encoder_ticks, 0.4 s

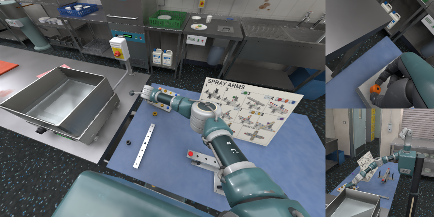R joints 69 -15 -99 50 -143 54 -109, 602 266 34, 6 1 -100, 96 27 6, 5, tips 15 32 124, 16 60 125, 6 44 70, -10 40 62, -21 40 56. Torso joints 793. Base. Head 18 54. Camera 125 22 645, 56 18 -81, 30 -95 0
2834,1878,917,2616,421,2668,804,5,15,32,124,16,60,125,6,44,70,-10,40,62,-21,40,56,793,0,0,2048,2247,2659

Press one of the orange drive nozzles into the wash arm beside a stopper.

2858,1893,926,2660,431,2702,816,0,16,43,121,18,51,122,6,44,66,-10,41,58,-21,40,53,793,0,0,2048,2247,2659
